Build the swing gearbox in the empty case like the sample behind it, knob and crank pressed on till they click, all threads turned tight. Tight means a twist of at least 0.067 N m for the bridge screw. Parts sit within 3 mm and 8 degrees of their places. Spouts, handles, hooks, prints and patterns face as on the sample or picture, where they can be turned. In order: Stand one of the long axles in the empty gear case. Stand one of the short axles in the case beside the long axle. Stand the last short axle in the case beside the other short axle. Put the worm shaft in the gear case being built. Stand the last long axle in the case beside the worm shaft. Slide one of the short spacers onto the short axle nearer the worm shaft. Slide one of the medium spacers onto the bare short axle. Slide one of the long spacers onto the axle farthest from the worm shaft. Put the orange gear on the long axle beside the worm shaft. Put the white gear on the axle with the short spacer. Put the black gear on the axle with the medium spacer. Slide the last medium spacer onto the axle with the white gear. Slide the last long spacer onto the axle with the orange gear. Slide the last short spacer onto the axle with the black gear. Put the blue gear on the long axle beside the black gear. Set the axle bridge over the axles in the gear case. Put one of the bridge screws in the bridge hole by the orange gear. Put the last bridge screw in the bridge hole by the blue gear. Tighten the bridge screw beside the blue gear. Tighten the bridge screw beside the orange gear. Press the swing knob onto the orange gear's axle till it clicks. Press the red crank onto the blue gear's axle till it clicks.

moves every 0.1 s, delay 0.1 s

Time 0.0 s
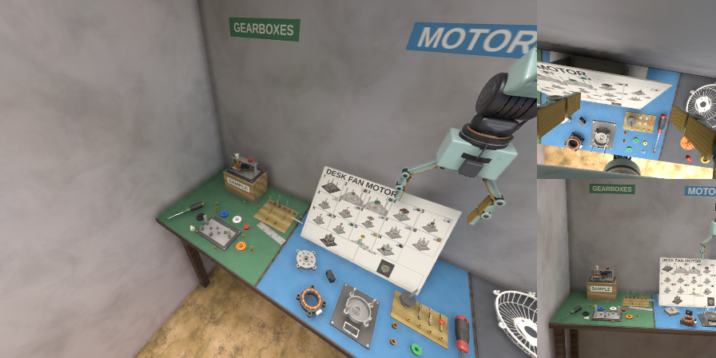C539 R630620360500600500585500447176e589460279

hold
B500500503
B500500512
B500500523
B500500534
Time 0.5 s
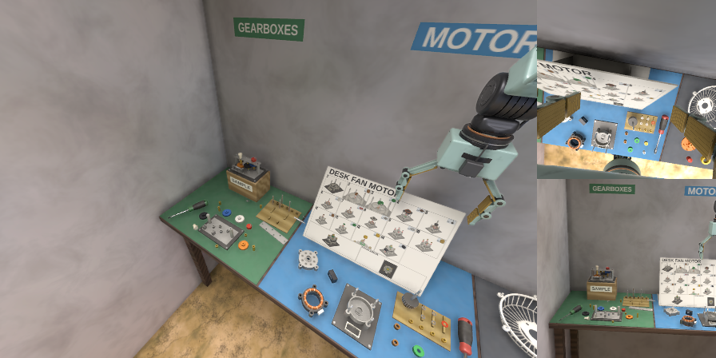C539 R630620360500600500585500447176e590460279

B500500545
B500500554
B500500562
B500500568
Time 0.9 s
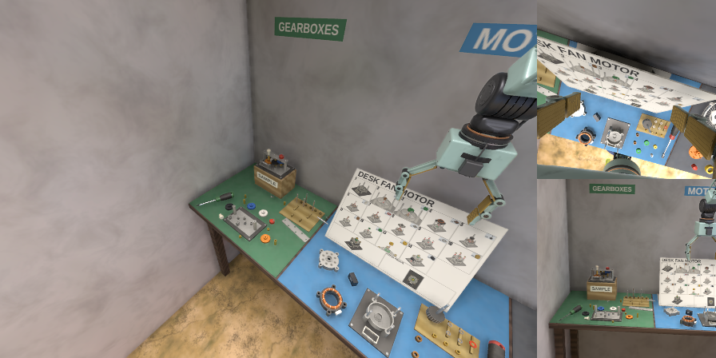C539 R630620360500600500585500447176e591460278

B500500573
B500500575
B500500577
B500500576
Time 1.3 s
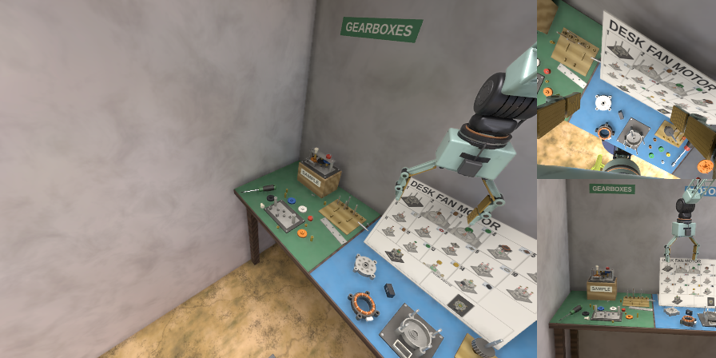C539 R630620360501600499585499447176e591460278

B500500573
B500500569
B500500563
B500500556
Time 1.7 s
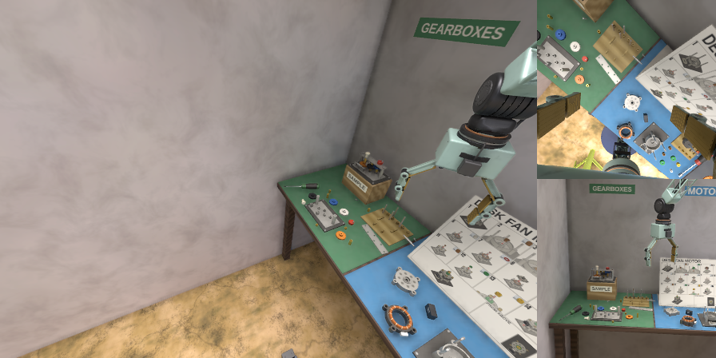C539 R630620360501600499585499447176e591460279

B500500547
B500500537
B500500526
B500500515
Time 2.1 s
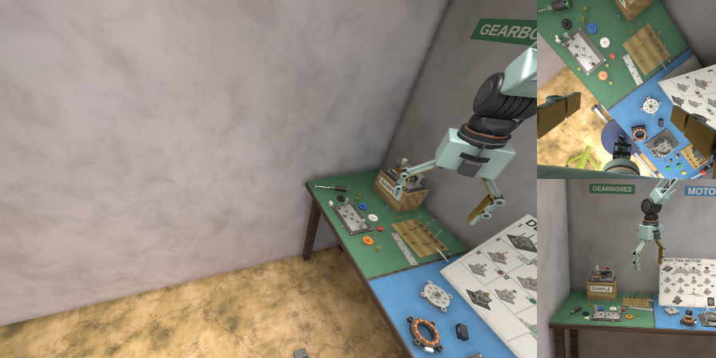C539 R630620360501600499585499447176e589460279

hold
hold
R513508505500500500460 B500500500
R527517510500500500460
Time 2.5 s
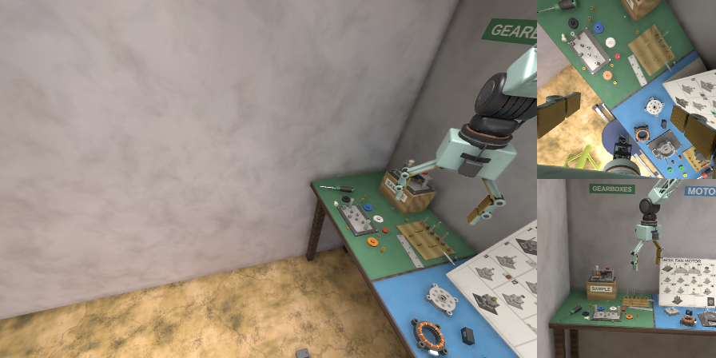C539 R630621360501600500585499447176e589460279

R538525514500501500460
R543526514
R545528516501501499460
R545529516501501499460
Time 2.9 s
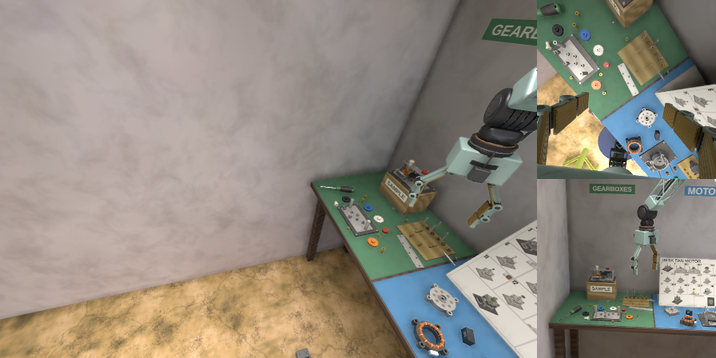C539 R647631366499600499584500446145e600468289

R544529515502501498460
R544530515502501498460
R543532515501501498460
R542534515501501498460
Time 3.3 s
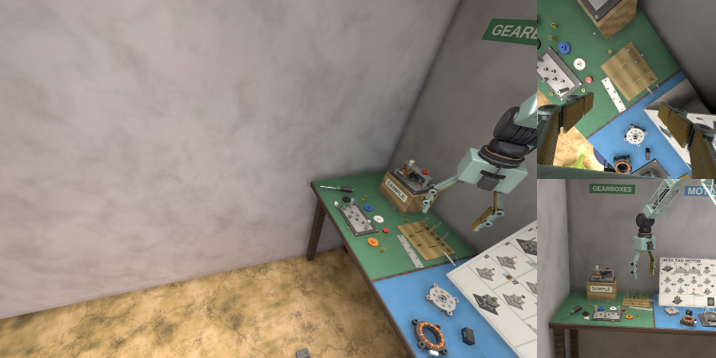C539 R667644373498600499584501445132e615481299

R540535514502501498460
R537536513502501498460
R528534510502501498460
R517528506502501498460
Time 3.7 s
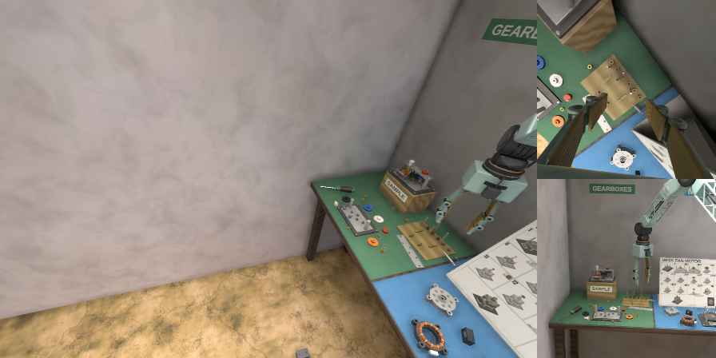C539 R683660378498600499583501444076e629496308

R507514502502500497460
R502504501501500498462
hold
hold
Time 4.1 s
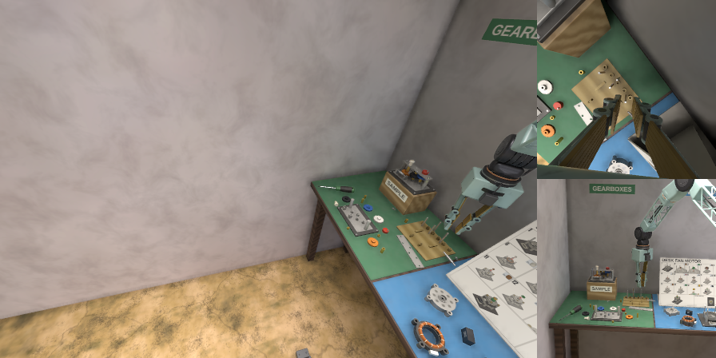C539 R686666379499600500583501444018e634502311

R497503498
R496508497
R497517498
R499524500
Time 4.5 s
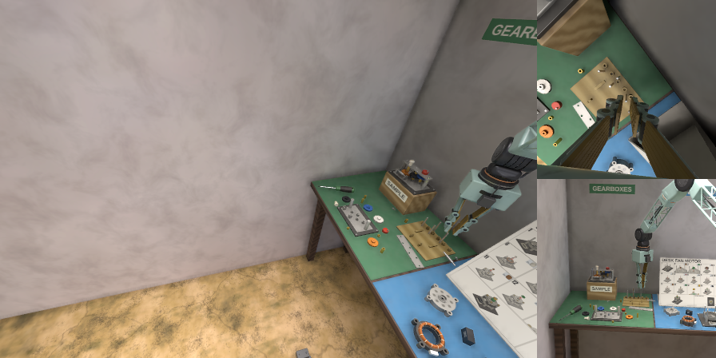C539 R685668378500600500583500444016e633502311

R500522500
R500515500
R499506499
R500503500
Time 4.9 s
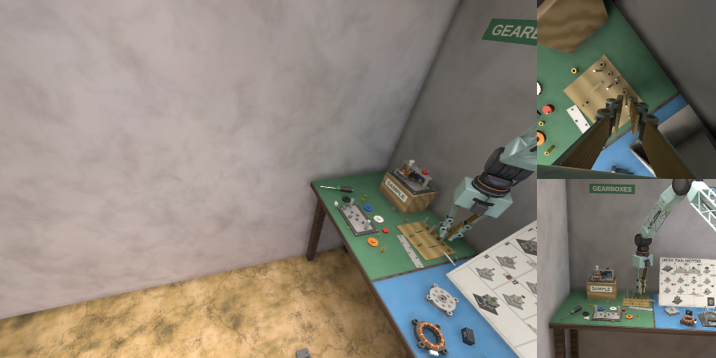C539 R685676378499600500583500444016e635507314

hold
R500500500500500499484
R500500500
hold
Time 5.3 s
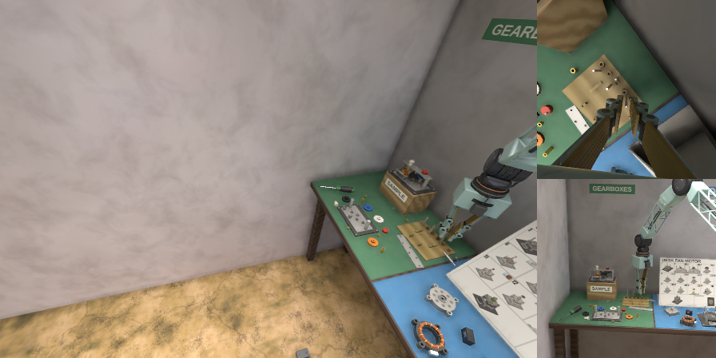C539 R685677378500600500583500444012e635507314

hold
hold
hold
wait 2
R493488503
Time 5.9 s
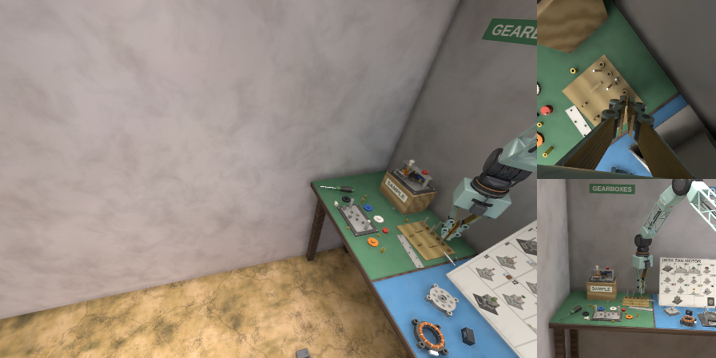C539 R685677378500600500583500444004e635507314

R483477506
R469474510
R458481514
R452486517499499501500
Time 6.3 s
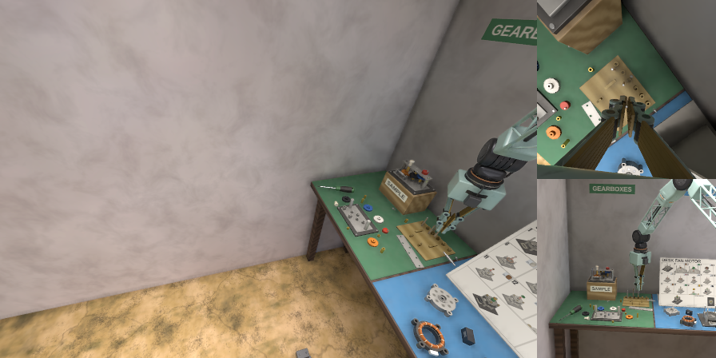C539 R675668382501600500583499444004e629501313

R450488518
R450493517
R450495517
R450496517
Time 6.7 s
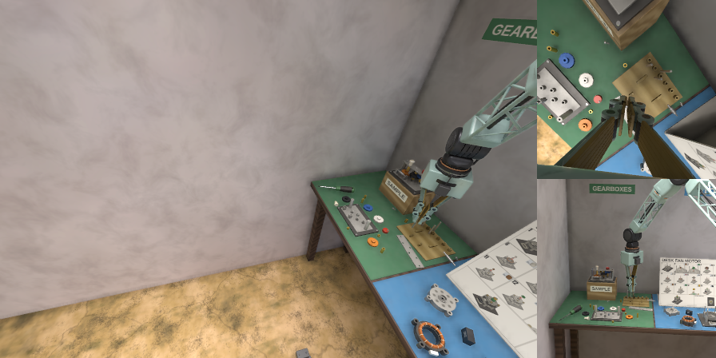C539 R653664389502600500583499444004e614495317

R450499517
R450501517
R450503517
R450506517501499502500
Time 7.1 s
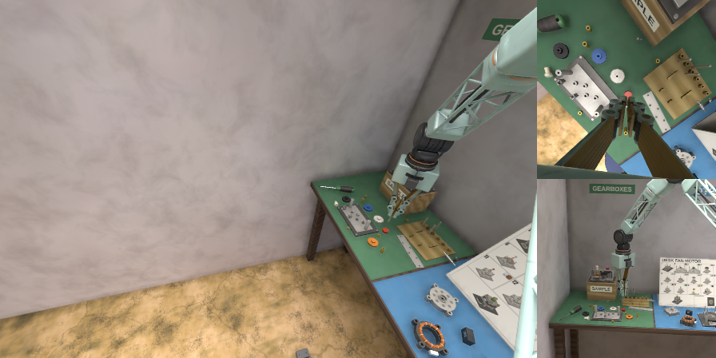C539 R631663397501600499583499444004e601493321

R453511516
R466517512
R481520507
R493513503
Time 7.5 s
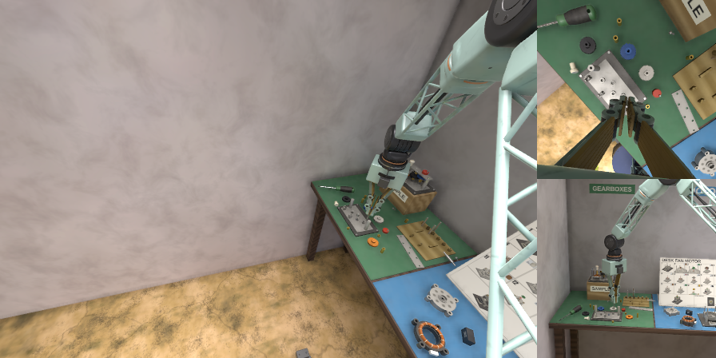C539 R613669403501600499584499445004e591496327

R499504500
hold
R500500499500500500500
R500500500
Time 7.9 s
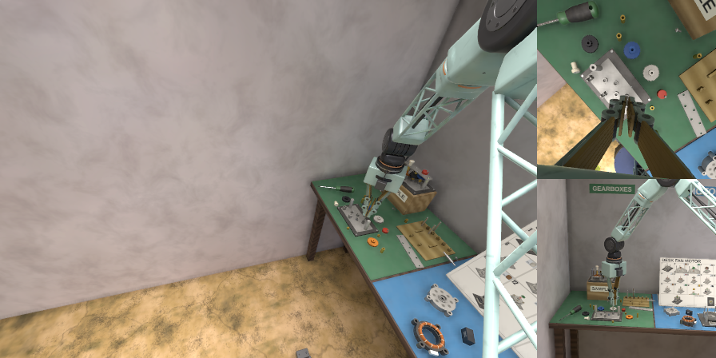C539 R612671403500600500583501445004e590497329

hold
hold
hold
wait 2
R501502500
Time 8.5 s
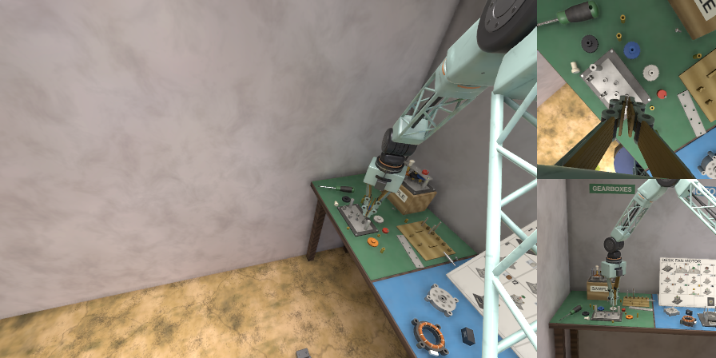C539 R612671403500600500584500445004e590497329

R501504500
R500506500
R499506500
R500506500
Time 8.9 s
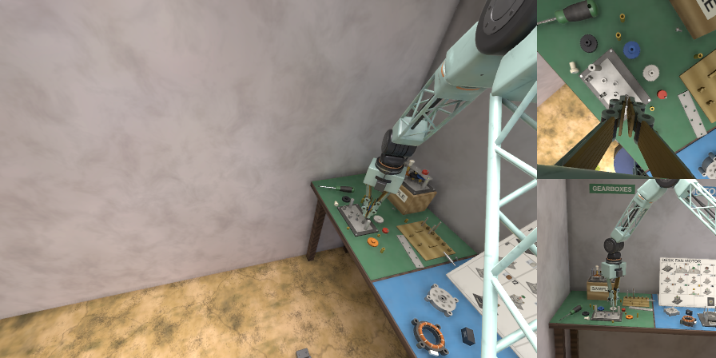C539 R612673403500600500583500445004e591498330

R500506500
R500504500
R500502500
hold
